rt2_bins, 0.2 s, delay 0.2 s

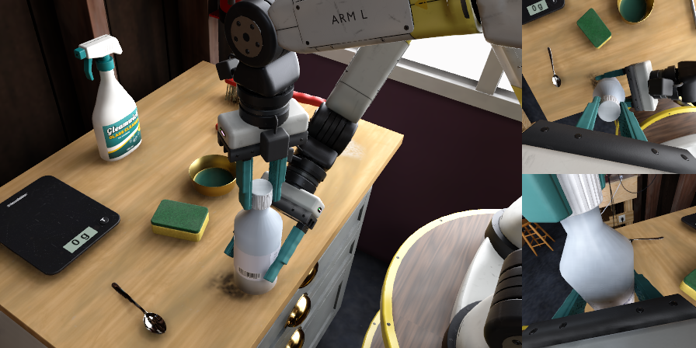R 477 203 59, 6 82 -56, 100 -7 0, 71. L 476 188 201, 0 0 -100, -54 -84 0, 35. Camera 213 627 694, 39 -64 -66, -84 -54 4

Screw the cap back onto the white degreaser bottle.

0 128 128 128 128 128 128 113 128 128 124 128 128 128 185
